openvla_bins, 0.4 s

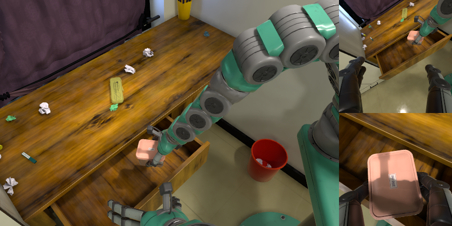R -61 145 939, -49 47 73, 23 -74 63, 64, tips 0 -44 145, 12 37 146, -12 38 146. L -55 209 590, -43 -2 90, 90 2 43, 126, tips 0 75 145, 12 -74 147, -12 -74 147. Camera 1598, 0 -65 -76

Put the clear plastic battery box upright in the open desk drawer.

127 138 139 128 128 128 101 128 128 128 128 128 128 128 128 128 128 128 128 128 128 128 255 128 128 128 128 128 128 128 128 128
